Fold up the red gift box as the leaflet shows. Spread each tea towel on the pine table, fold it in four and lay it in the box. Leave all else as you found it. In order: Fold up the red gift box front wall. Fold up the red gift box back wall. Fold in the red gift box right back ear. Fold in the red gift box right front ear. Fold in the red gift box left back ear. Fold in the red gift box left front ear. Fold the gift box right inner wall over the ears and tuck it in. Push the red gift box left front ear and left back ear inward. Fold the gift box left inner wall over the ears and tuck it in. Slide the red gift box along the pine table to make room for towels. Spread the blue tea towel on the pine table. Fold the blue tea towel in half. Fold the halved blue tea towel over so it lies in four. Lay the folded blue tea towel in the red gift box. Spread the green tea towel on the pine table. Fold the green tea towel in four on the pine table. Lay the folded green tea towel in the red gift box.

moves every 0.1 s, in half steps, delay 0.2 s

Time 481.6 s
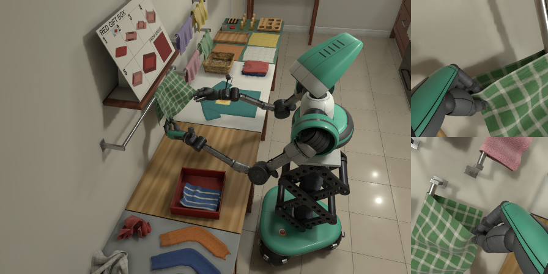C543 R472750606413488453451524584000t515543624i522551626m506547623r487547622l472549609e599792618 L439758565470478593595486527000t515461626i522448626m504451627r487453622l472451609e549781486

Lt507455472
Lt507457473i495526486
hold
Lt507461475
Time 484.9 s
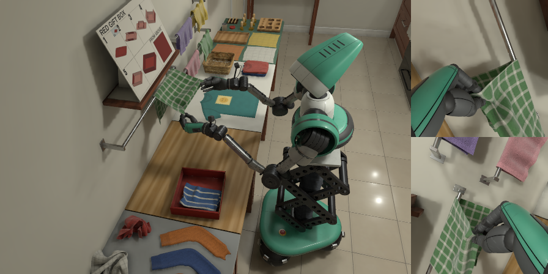C543 R485728602413488453451524584000t515543624i522551626m506547623r487547622l472549609e595789621 L463740556455485588588479542000t514454623i523449626m504452626r487453622l472451609e565794490

R526450491 L539444491498494496500e464476462
R528450492 L536442491e468476473
R525450492 L533442491e475482492
R525448492 L533440491e476482503
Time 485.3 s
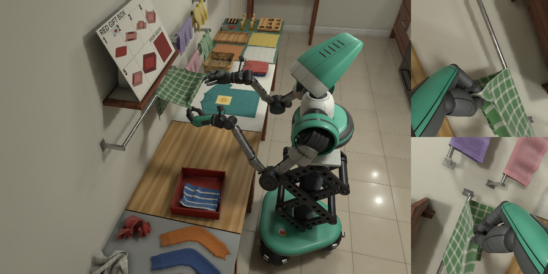C543 R491717601413488453451524584000t515543624i522551626m506547623r487547622l472549609e591786622 L471729553448488584584476549000t514455623i523449626m504453626r487453622l472451609e559790484

R526450493 L532440493e475480508
R526450493 L531438492e471478512
R525448492 L531436492e470474514
R525448492 L529438493e469472515
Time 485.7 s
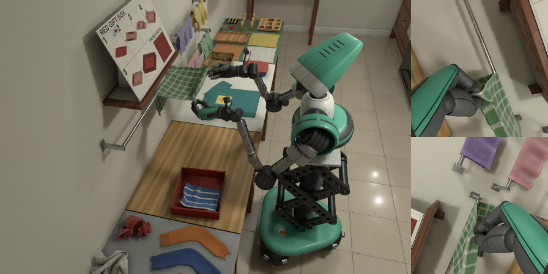C543 R496706599413488453451524584000t515543624i522551626m506547623r487547622l472549609e585781623 L478716552448488585584476548000t514455623i523449626m504453626r487453622l472451609e554786486

R525446492 L529436493e469466518
R524448494 L529436493e465462510
R524448494500500503500 L531436492e463456503
R525450492e477462512 L529440490502500501500e464454496
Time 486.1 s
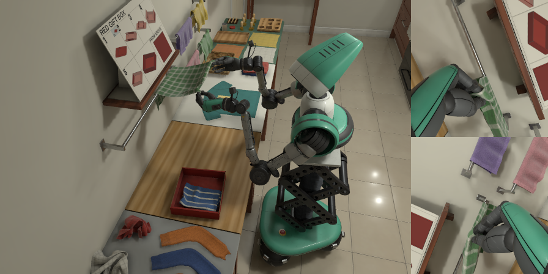C543 R501696598413488453451524584000t515543624i522551626m506547623r487547622l472549609e579774622 L484703550448488585584476548000t514455623i523449626m504453626r487453622l472451609e547779489

R525450492500500503500e479458519 L529438490e466454497
R525450495500500503500e482454521 L529438493502502504500e469454505
R522448495502500504500e481456513 L529438493e474456512
R522448495e479456503 L528440492502500504500e476456516
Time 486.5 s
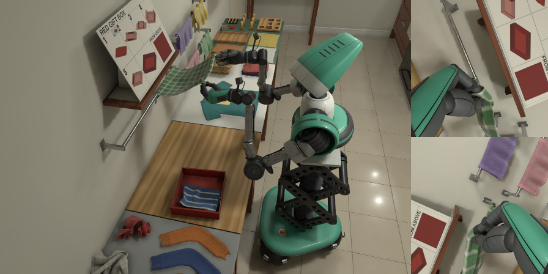C543 R507685596413486453451523584000t515543624i522551626m506547623r487547622l472549609e574765625 L491690548448487584584476548000t514455623i523449626m504453626r487453622l472451609e540769489

R524448494500500503500e477458496 L529438490502500504500
R525448492500500503500e479458498 L528438492502500504500e475446508
R524448494502500504500e480454499 L528436492e474436491
R524448494e487450510 L528438492500500503500e476436491
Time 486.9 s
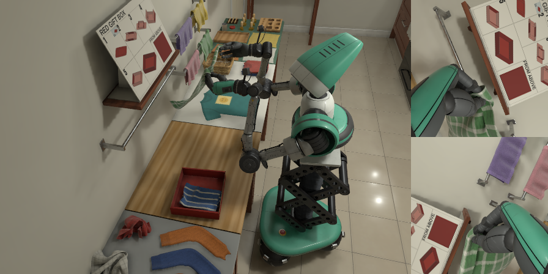C543 R511674595413484452450521584000t515543624i522551626m506547623r487547622l472549609e570756625 L497677547449484585585478547000t514455623i523449626m504453626r487453622l472451609e535759491

R522448492500500503500e493444520 L528438492502500504500
R519452495500500503500e494450513 L525444492502500504500
R518460497500500503500e493464505 L521452494500500503500
R514468496500500503500 L517462496500500503500
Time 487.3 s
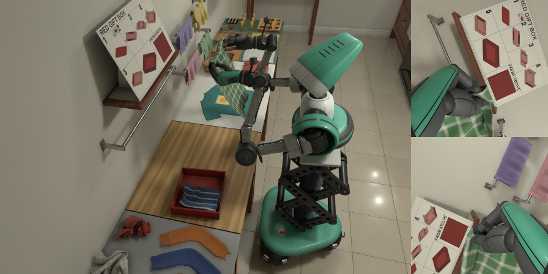C543 R516663594414483452450519584000t515543624i522551626m506547623r487547622l472549609e567745628 L502665545449482584586480548000t514455623i523449626m504452626r487453622l472451609e531746492

R510476495 L511472496
R504486498 L507484498
hold
R502500501
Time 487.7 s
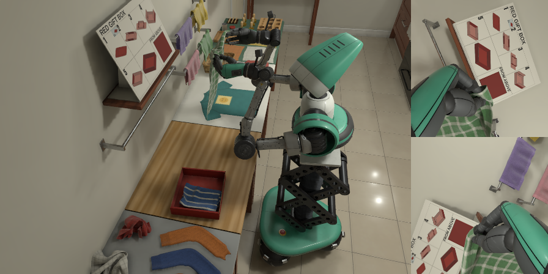C543 R519657593414482452449518584000t515543624i522551626m506547623r487547622l472549609e566740627 L505657544449482584586481548000t514455623i523449626m504452626r487453622l472451609e530741493

hold
hold
hold
hold
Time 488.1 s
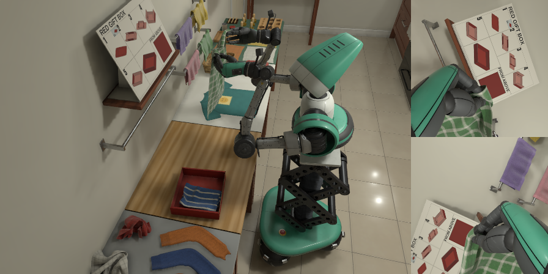C543 R519657593414482452449518584000t515543624i522551626m506547623r487547622l472549609e566740627 L505657544449482584586481548000t514455623i523449626m504452626r487453622l472451609e530741493

hold
hold
hold
hold
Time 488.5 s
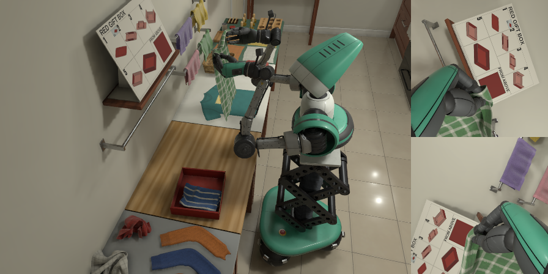C543 R519657593414482452449518584000t515543624i522551626m506547623r487547622l472549609e566740627 L506657544449482584586481548000t514455623i523449626m504452626r487453622l472451609e530741493

hold
hold
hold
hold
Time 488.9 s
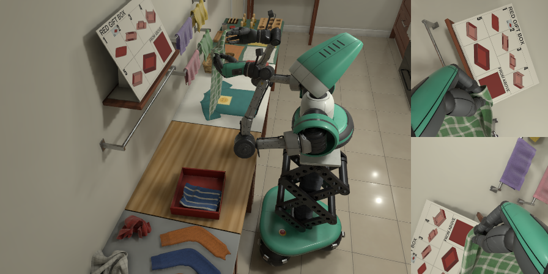C543 R519657593414482452449518584000t515543624i522551626m506547623r487547622l472549609e566740627 L505657544449482584586481548000t514455623i523449626m504452626r487453622l472451609e530741493

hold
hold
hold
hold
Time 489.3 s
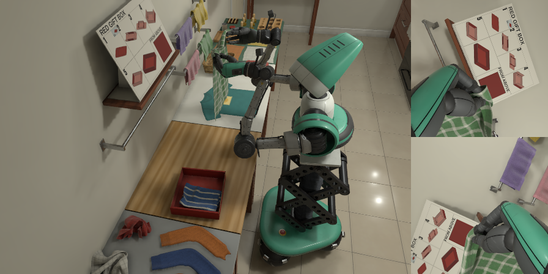C543 R519657593414482452449518584000t515543624i522551626m506547623r487547622l472549609e566740627 L505657544449482584586481548000t514455623i523449626m504452626r487453622l472451609e530741493

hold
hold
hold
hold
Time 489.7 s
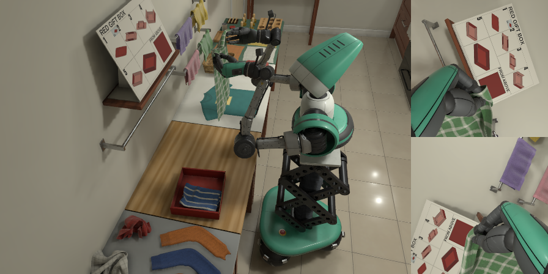C543 R519657593414482452449518584000t515543624i522551626m506547623r487547622l472549609e566740627 L505657544449482584586481548000t514455623i523449626m504452626r487453622l472451609e530741493

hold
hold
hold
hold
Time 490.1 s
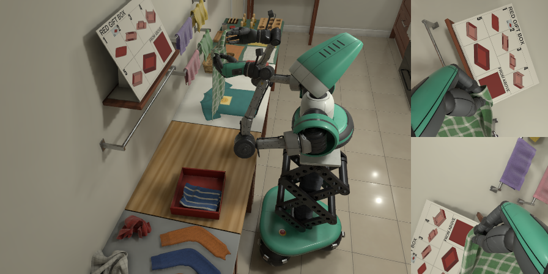C543 R519657593414482452449518584000t515543624i522551626m506547623r487547622l472549609e566740627 L505657544449482584586481548000t514455623i523449626m504452626r487453622l472451609e530741493

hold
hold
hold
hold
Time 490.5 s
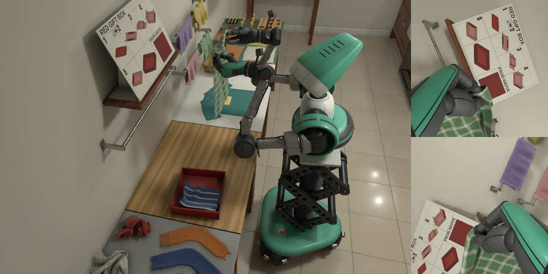C543 R519657593414482452449518584000t515543624i522551626m506547623r487547622l472549609e566740627 L505657544449482584586481548000t514455623i523449626m504452626r487453622l472451609e530741493

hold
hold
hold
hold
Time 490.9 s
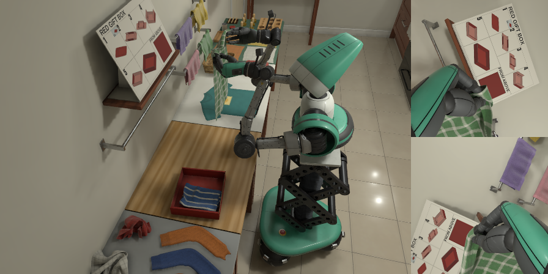C543 R519657593414482452449518584000t515543624i522551626m506547623r487547622l472549609e566740627 L505657544449482584586481548000t514455623i523449626m504452626r487453622l472451609e530741493

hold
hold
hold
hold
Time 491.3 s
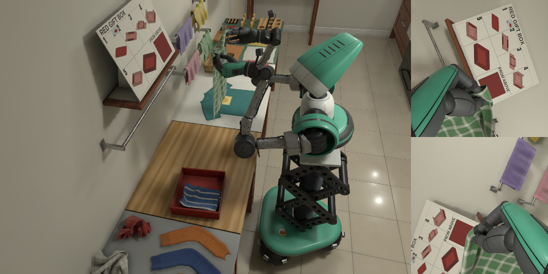C543 R519657593414482452449518584000t515543624i522551626m506547623r487547622l472549609e566740627 L505657544449482584586481548000t514455623i523449626m504452626r487453622l472451609e530741493

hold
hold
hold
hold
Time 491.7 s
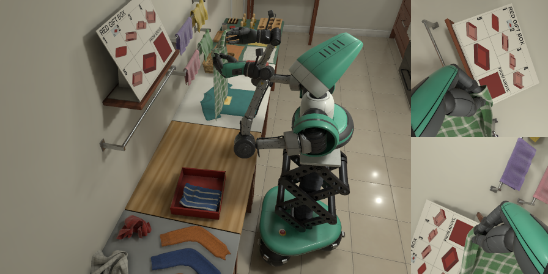C543 R519657593414482452449518584000t515543624i522551626m506547623r487547622l472549609e566740627 L505657544449482584586481548000t514455623i523449626m504452626r487453622l472451609e530741493

R487506502 L486506504
R472514508500500497500 L471514507500500497500
R458524512498500493500 L457524511498500496500
R452530514498500493500 L450530513498500493500
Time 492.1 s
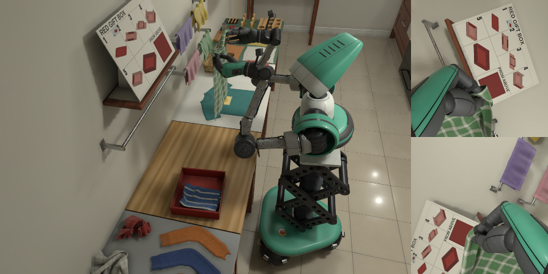C543 R517658594414482452449518584000t515543624i522551626m506547623r487547622l472549609e567742627 L504658545449482584586481548000t514455623i523449626m504452626r487453622l472451609e530742493

R445534516498500493500 L444536513496500492500
R442538516498500493500e509524505 L443538512496500492500e505524491
R442540516496500492500 L443540512498500493500e505524491
R445542516496500492500 L444542513499500492500e505524494
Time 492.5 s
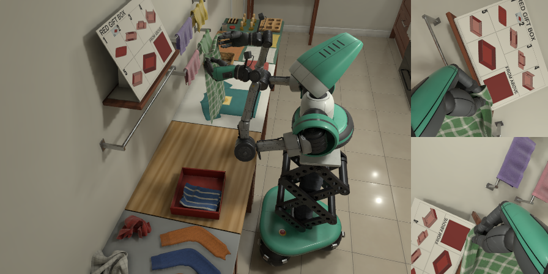C543 R506665597413486452450522584000t515543624i522551626m506547623r487547622l472549609e568747627 L493665547449486585585478548000t514455623i523449626m504452626r487453622l472451609e531747492

R447544516498500490500 L446546515498500490500e505522497
R449546514499500492500 L447546513498500490500e505520497
R452546514498500493500 L450546513496500492500
R452548514496502492500 L451548511496500492500
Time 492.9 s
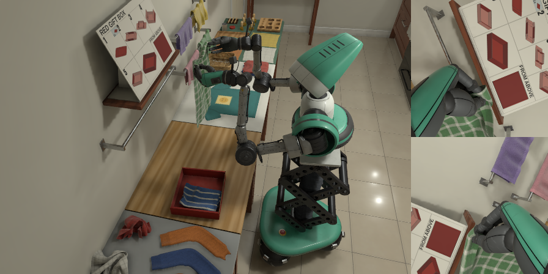C543 R494674600413491452452527583000t515543624i522551626m506547623r487547622l472549609e569752628 L481674550448491585583473548000t514454623i523449626m504452626r487453622l472451609e533752491

R452548514496502489500 L453548513498500490500
R454550514496500486500 L453550513498500487500
R454552514496500486500 L453552513496500486500
R456554515496500486500 L456556512496498486500
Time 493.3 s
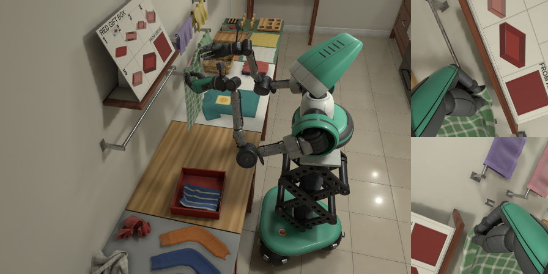C543 R484685602412496453454532583000t515543624i522551626m506547623r487547622l472549609e570755626 L470685553448496585582468548000t514454623i523449626m504452626r487453622l472451609e534756491

R457556514496500486500e504508501 L457558514496498486500e504510498
R460558513496500486500 L458558512496500486500
R462558515496500486500 L461558509496500486500
R464560512496500486500 L464560509496500486500
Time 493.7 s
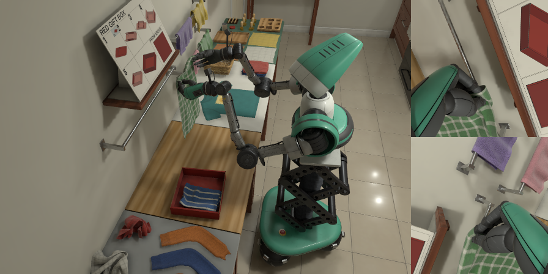C543 R474697605412503453457539582000t516543624i522551626m506548624r487547622l472549609e571757626 L460697555447503585578462550000t514454623i523449626m504452626r487453622l472451609e535758492

R467562511496500486500 L467562509496500486500
R471564510498500487500 L471562507498500487500
R477564509498502487500 L476564506498500487500
R481564507498502487500e507514501 L481566505495500488500e507514495
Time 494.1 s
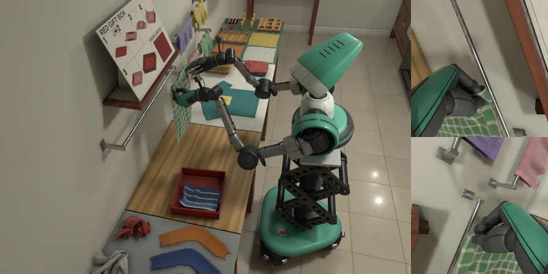C543 R466710607413511452461545581000t516544624i522552626m506548624r487547622l472549609e571760624 L453710557448511585574455551000t514454623i523449626m504452626r487453622l472451609e536761493

R483560504496500489500e509512502 L483560504496500489500e506512492
R486554504498500490500 L487554502498500490500
R492544504498500493500 L490544502498500493500
R496530502498500496500 L494532500497500495500
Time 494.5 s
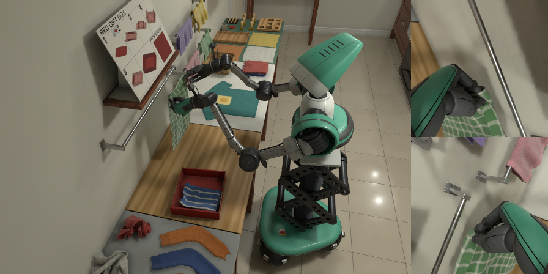C543 R462724609414517452466550580000t516544624i522552626m506548624r487547622l472549609e573763624 L448723558449517585570451552000t514454623i523449626m504452626r487453622l472451609e537764492

R499516502 L499516502
R500506500500500497500
hold
R500496500500500500500
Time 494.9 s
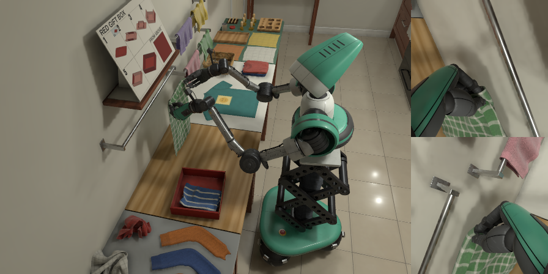C543 R461730609414519452467551579000t516544624i522552626m506548624r487547622l472549609e573765624 L447730559450520584568449552000t514454623i523449626m504452626r487453622l472451609e538765492

R500498500
hold
hold
hold
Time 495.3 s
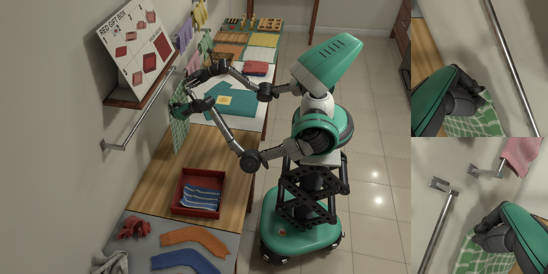C543 R461729609414519452467551579000t516544624i522552626m506548624r487547622l472549609e573765624 L447729558450520584568449552000t514454623i523449626m504452626r487453622l472451609e538765492

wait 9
R503512500500500497500 L504512498500500497500
R507528498500500494500 L507526498500500494500
R515538494498500493500 L514538496499500492500
R524540494498500490500 L524542494498500490500
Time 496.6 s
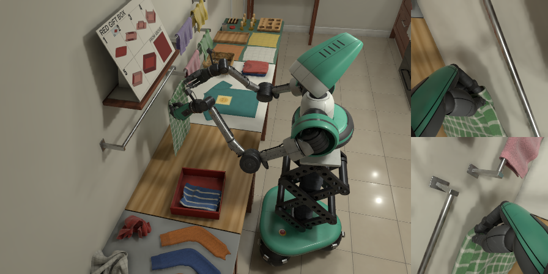C543 R461731609415520452468552579000t516544624i522552626m506548624r487547622l472549609e574766624 L448731558450520584568448552000t514454623i523449626m504452626r487453622l472451609e539766492

R536540491496500489500 L536542488496500489500
R547540487496500486500 L546540486496500486500
R550540484496500486500e524526509 L550538487496500486500e517524480
R550538484496500486500e525524511 L550538487496500486500
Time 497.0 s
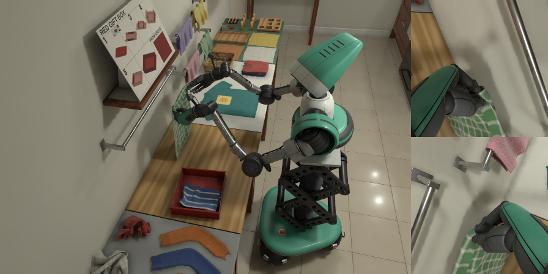C543 R467740608416525452472556578000t516544624i522552626m506548624r487547622l472549609e578772624 L454740557452525584564445553000t514454623i523449626m504452626r487453622l472451609e542772489

R550538484496500486500 L550538487496500486500
R550538484496500486500 L550538487496500486500
R550538484496500486500 L550538487496500486500
R548540486496500486500 L548538486496502486500
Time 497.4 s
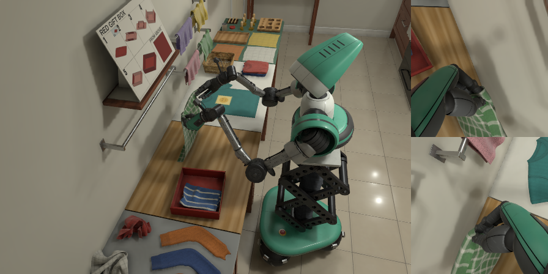C543 R478749605419532451478560577000t516544624i522552626m506548624r487547622l472549609e584777626 L464748554454532583558440555000t514454623i523449626m504452626r487453622l472451609e546778485

R547540487498498487500 L548540486496502486500
R546542486498498487500 L546542486496500486500
R546542486498500487500 L544542488496500489500e525520479
R546542486498500487500 L544542488496500489500e525520479
